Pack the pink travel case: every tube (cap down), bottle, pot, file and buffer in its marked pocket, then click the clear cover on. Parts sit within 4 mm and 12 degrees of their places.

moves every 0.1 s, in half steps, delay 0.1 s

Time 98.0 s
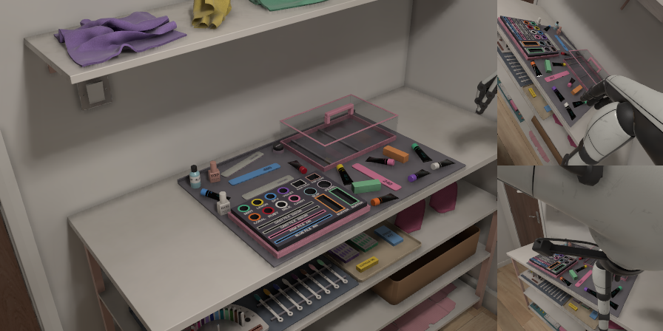C532 R669670583500600499414500551136t521485675i530648677m506649678r482650673l460647646e668569481

hold
R498500499i499500500m500498500
Ri497500500m500473498r500485502l500497502
Ri494500500m501437479r501441491l502469509
Ri493500499m502424446r502417458l509424494
Rm503446440r503431425l510415454
Rm502479458r502470436l506447436
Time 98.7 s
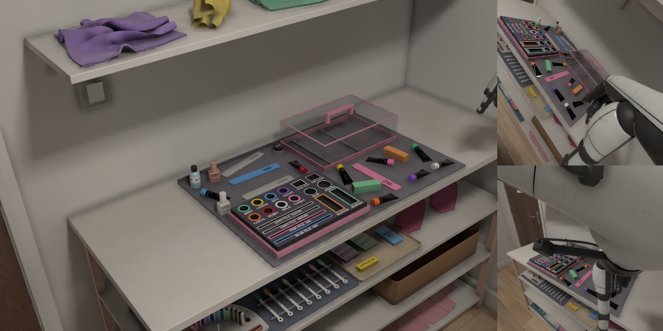C532 R668670583500600499414501551103t521484675i523645677m507572638r484572645l467586649e668569481

Rm501496484l501488453
Rm500499491r501500492l500502479
Ri500501500m500500494r501500497l501501493
R496500507500506500500t500506501i500496500l501500495
R487502518500514500500t500511501i500490500
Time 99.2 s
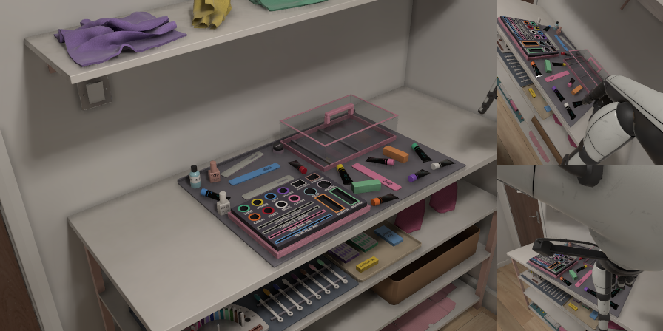C532 R668670584500600499414500552097t521485675i522643678m509562606r486557595l470555586e668569481

R477506530500522500500t500513501i500488500
R471510541502530501500t500513500i500489500
R468512549502534501500t500512500i500488500
R465512551503538499500t500512500i500488500
R463510553504538500500t500513500i500489500
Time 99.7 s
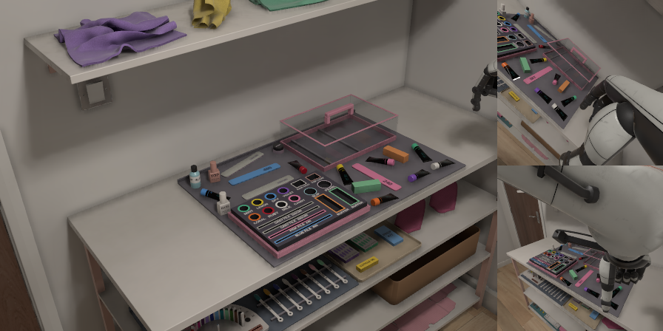C532 R662673594499600498430501572066t522505677i522623678m509562606r486557594l470555584e667569483

R462510552506538501500t500512500i500489500
R463510553504540500500t500511500i500488500
R463512553505540499500t500510500i500488500
R465510551505536499500t500510500i500488500
R467510548504534500500t500510500i500488500
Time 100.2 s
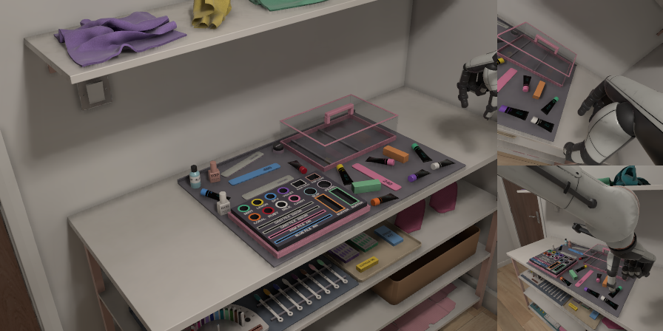C532 R652677609499600499461501592039t522523677i522605678m509562606r486557594l470555584e665570487

R468508546504534500500t500510500i499494500
R469508540505532499500t500510500i499496500
R471508536504528498500t500507499i500490498m500500499r500500499
R473508533503528499500t499500500i500498500m500499500r499500500
R475510529503528499500t500501500i500497500
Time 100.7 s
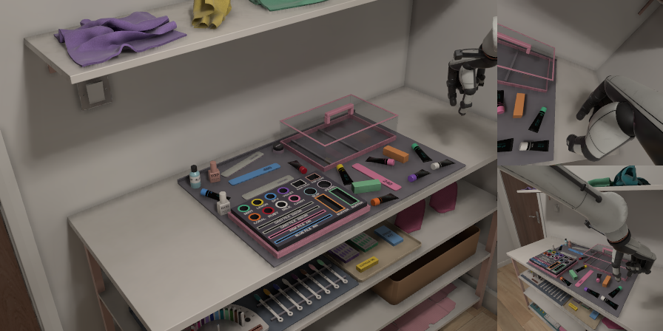C532 R645680620499600500489500599018t522537676i522592678m509562605r486557594l470555584e662571494

R476512528504528498500t501514497i502488497m500500497r500501497l501500498
R476514525504530498500t500502500i499502500m500501500r500501500l501500500
R477516523503534499500r500500501l500500501
R477520519503536499500m500500502
R476522516501538498500
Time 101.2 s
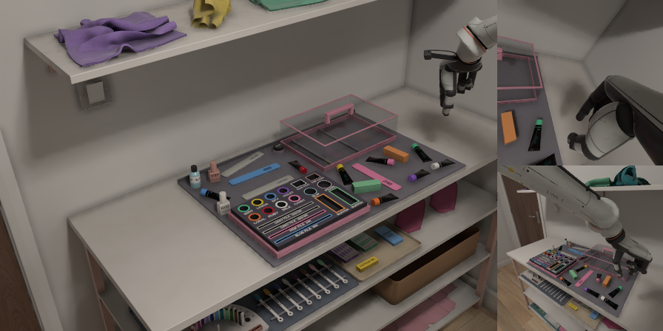C532 R638684628499600501519499598017t521539676i521593678m509562605r486557594l470555585e657575502

R478526513501538498500i500501500
R480526509502538497500
R481528505502538497500m499500500
R481530500501538498500i500501500
R483532497500538500500
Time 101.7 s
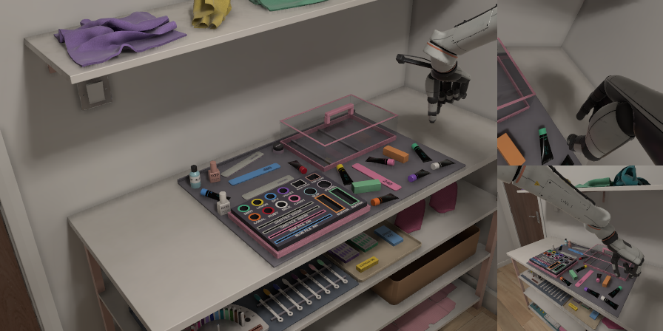C532 R633692631501600502553498585019t521538676i522594678m509562606r486557594l469555585e649580511

R484532495500538500500i500501500
R483530494501538498500
R484532495499538497500
R484532495498538499500
R485532493498538499500
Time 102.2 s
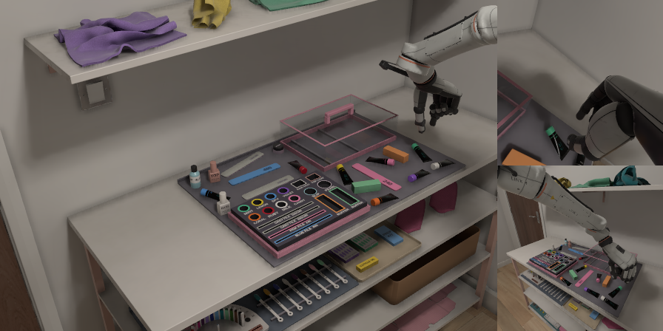C532 R629701630502600502580497560019t521538676i522594678m508562606r486557594l469555585e641588520

R485528493500536500500i501500500m499500500
R487526494500532500500
R490520497498524499500
R495514497498516499500
R498508496500510500500m499500500
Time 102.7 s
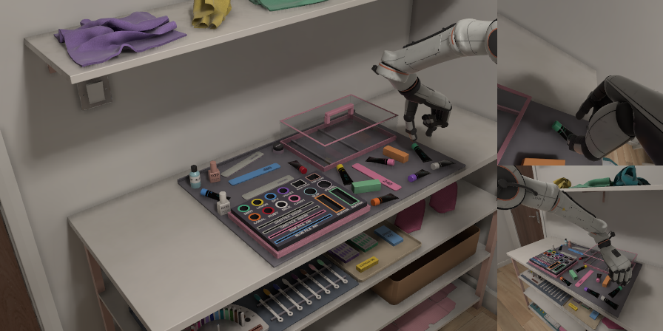C532 R625708629503600501594497534019t521538676i523594678m507562606r486557594l469555585e634598528

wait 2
Ri500501500
hold
R501496498i501501500
R502494497m499499499
Ri501500500
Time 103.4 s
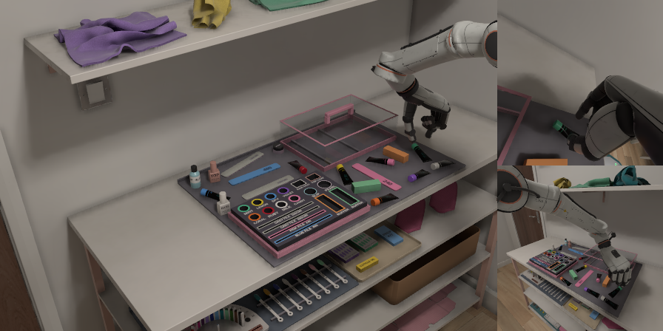C532 R625709629503600501595497531019t521538676i525594678m507562606r486557594l469555585e633600529

hold
Rm499500500
hold
R502504501i500501500
R504524509500504500500
R505540515500506500500i500501500
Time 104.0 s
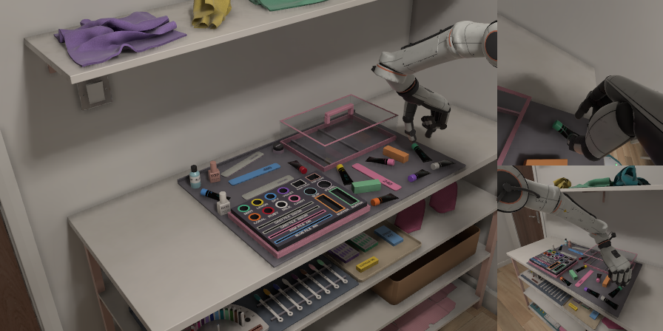C532 R625710630503600501595497531019t521538676i526595678m505562605r486557594l469555585e633600530

R503546514
R501542505502502501500i501500500m499500500
R500534500
R501524498
R501510498
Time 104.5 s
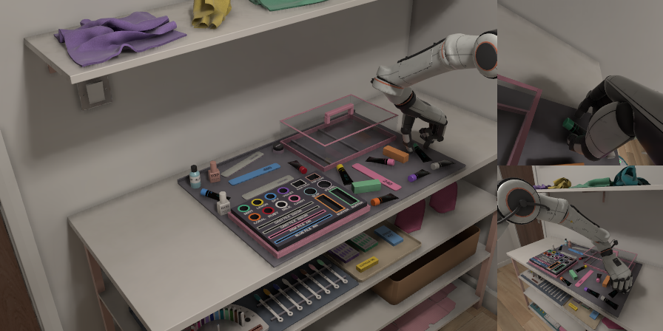C532 R626721632503600501596497528019t521538676i527595678m505562605r486557594l469555585e632608535

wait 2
Rt501503500i499500500
R502500497t501504500i499499500
hold
Rt500504500m499500500
Rt500504500i499498500
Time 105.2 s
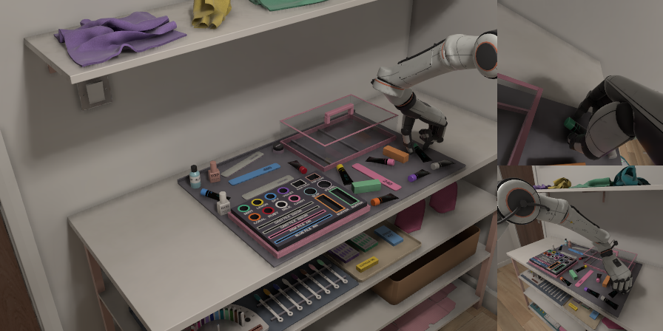C532 R625721632502600501596498528016t521541676i527594678m505562605r486557594l469555585e632608535

Rt500504500
Rt500504500i500498500
Rt500504500i500498500m499500501
Rt500504500
Rt500505500i500498500m499501501
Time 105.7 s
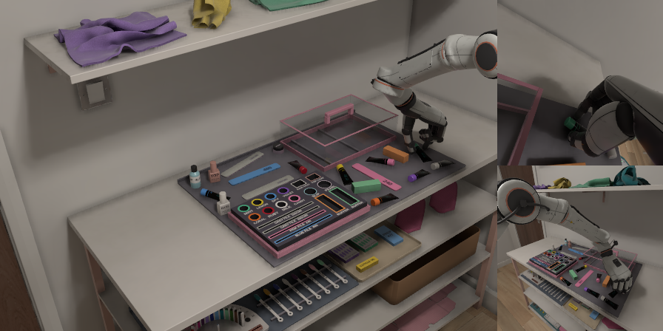C532 R625721632502600501596498528011t521545677i527593678m504561605r486557594l469555585e632608535

Rt500505500i501498500m499501500
Rt500505500i501497500m498501500
Rt500506500
Rt500506499
Rt500506499i500498499
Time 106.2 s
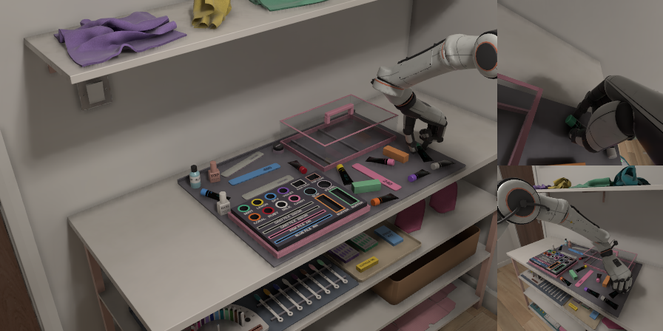C532 R625721632502600501596498528005t521550677i530591679m502561605r486557594l469555585e632608535

Rt500502499i498501499m500500501
Rt501508497i498494497m502500499r500500498l501500498
R502500497t502515495i498487496m503499495r500500496l501501496
Rt502519494i499482495m503499495r500500496
Ri499483495m502500495r500500496l501501496
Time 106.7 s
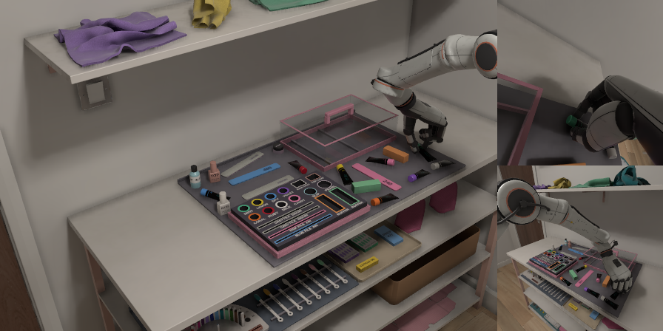C532 R626722632502600501596497528000t521554676i528590677m505561602r486557591l470556582e632608535

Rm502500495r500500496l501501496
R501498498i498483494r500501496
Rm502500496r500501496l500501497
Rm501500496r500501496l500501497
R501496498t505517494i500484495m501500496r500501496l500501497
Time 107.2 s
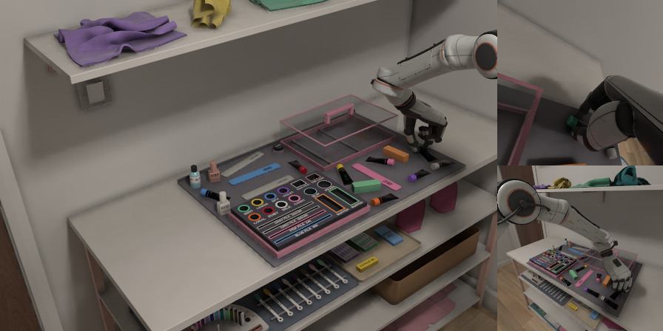C532 R626721632503600501596497528000t519554676i525589677m508561595r486558585l470558577e632608535

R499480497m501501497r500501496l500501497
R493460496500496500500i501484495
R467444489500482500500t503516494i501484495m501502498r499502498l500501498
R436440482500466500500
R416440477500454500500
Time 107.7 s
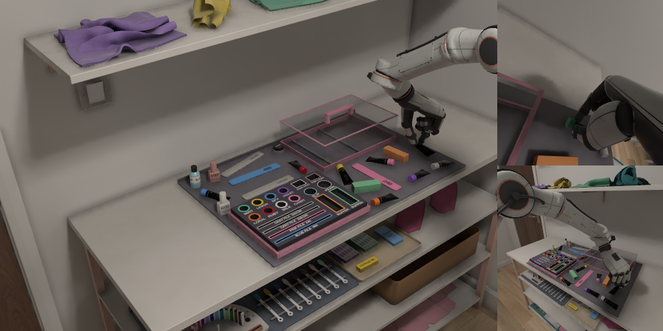C532 R621713631502600501593497537000t522564673i524580675m509563590r486559580l469559573e632604532

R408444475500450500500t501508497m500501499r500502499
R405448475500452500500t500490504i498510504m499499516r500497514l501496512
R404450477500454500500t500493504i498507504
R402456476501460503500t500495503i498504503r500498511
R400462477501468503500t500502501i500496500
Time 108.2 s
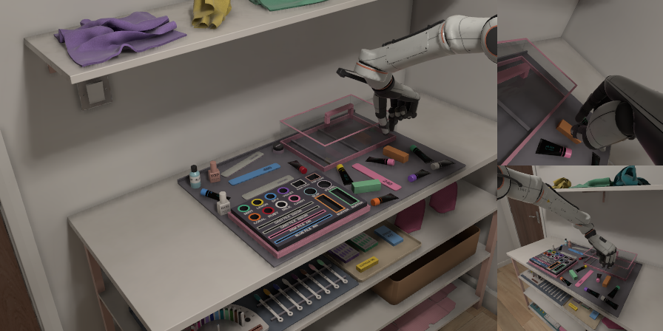C532 R595699625503600502567497574000t521557676i522588678m509562604r486557593l469556583e628593520

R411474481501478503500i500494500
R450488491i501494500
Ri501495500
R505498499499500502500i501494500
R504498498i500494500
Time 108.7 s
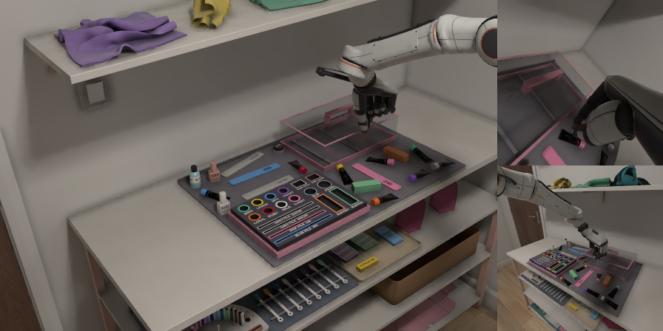C532 R580695622502600502557497582000t521559677i523580679m509562605r486557594l469556584e624593516

hold
Rt501509497i502491497m500500498r500500498l501500499
R512500500500504500500t501507497i501494497
R533506504500512500500t500494499i499507499m500500499r500500499
R557514506500522500500t500479500i498519500m500500501r500500501l500500501
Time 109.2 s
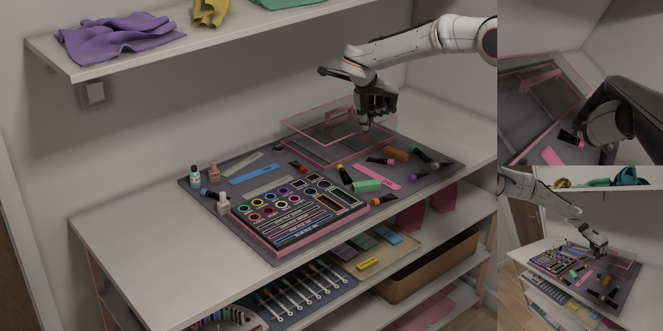C532 R582695622502600502559497581000t522559676i523576678m509562604r486557592l470556583e624593516

R576520509500532500500t500475501i498522500m500500502r500500502
R584522511500536500500
R591524513500538500500
R592524511500536500500
R592524511499536497500
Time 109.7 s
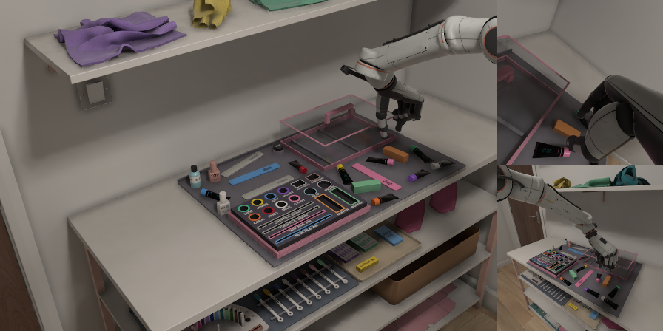C532 R603701625501600502581498559025t521534677i522599678m509562606r486557594l470556584e628594521

R587524511499536497500
R581522509498534499500
R569518506500528500500
R551512505501520498500
R528506503501512498500
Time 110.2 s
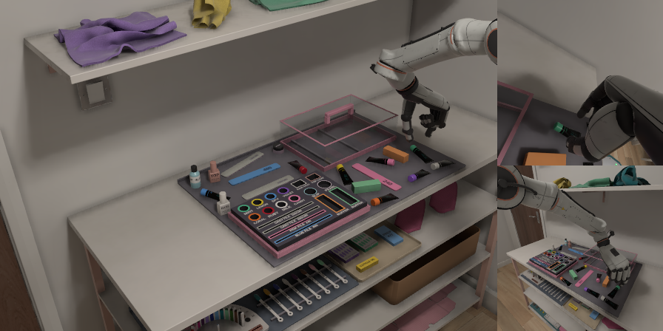C532 R624708628501600501595499532026t521534677i521599678m509562606r486557594l470556584e634598528

R512500500
R502498497499502497500
hold
hold
hold
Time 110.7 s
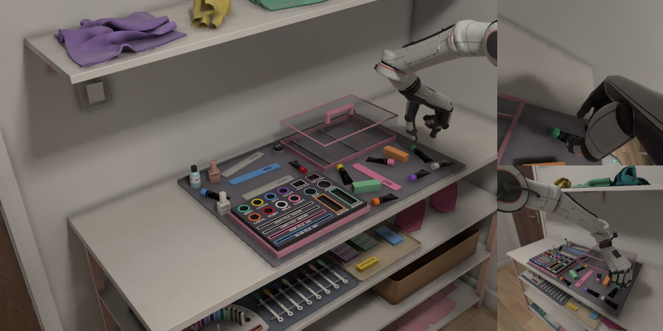C532 R627708629503600501596497528026t521534677i521599678m509562606r486557594l470556584e634600530

R492520505500484500500t500502500i500499500
R484540511502472501500t500507499i500495499m500500499r500500499l501500499
R486550508502478501500t500504500i500498500m500499500r500500499l501500500
R493544503502488501500t500504499i500498500
R498538499t501510498i501491499m500500497r500500497l500500498
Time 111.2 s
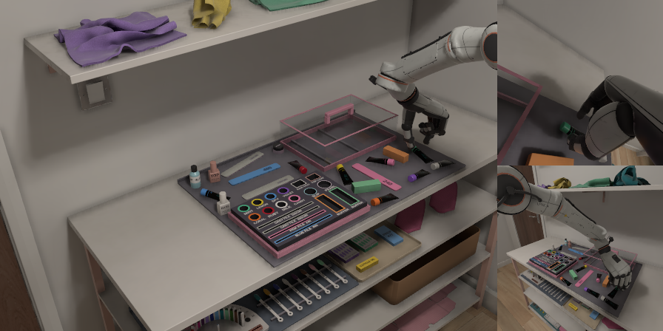C532 R624717631503600501591497542019t522538677i522596678m509561605r486557593l470556584e633601531

R501530498t500501500i499500500m500501500r500500501l500500501
R501514498t500506499i500494499m500501498r500500499l500500499
Rt499494502i499503501m500500502r500500502l500500501
Rt500492502l500500501
Rt500491502
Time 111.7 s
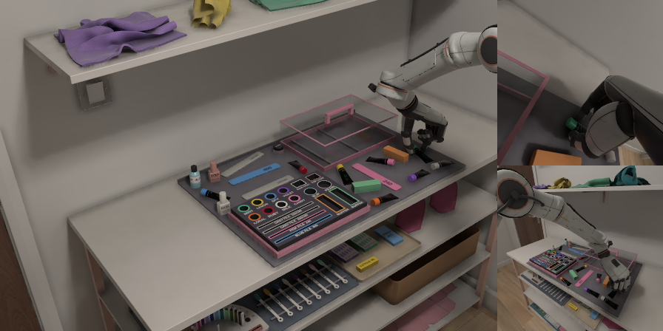C532 R624722631502600501590498543012t521544676i522593678m509562604r486557593l470556584e632604532

Rt500498501i500497500
Rt500503501i500494500
R500502496
Rt500504500i500494500
Rt500506500i501494500
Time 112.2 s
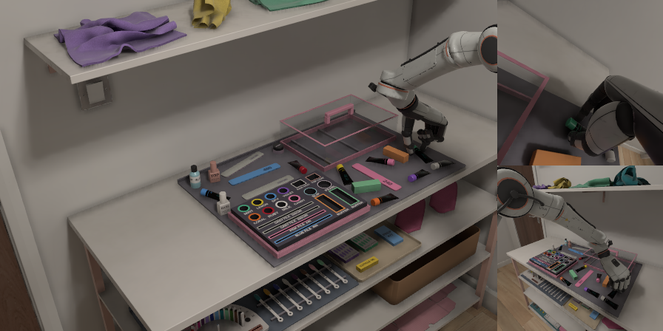C532 R624721631502600501590498543010t522544677i522589678m509561605r486557594l470555585e632603532

Ri501494500
Rt500506500i501494500
Rt500506498i500495498r500500499l501500499
Rt501513495i502488495m500500496r500500496l501501497
Rt502521493i503481493l501501496
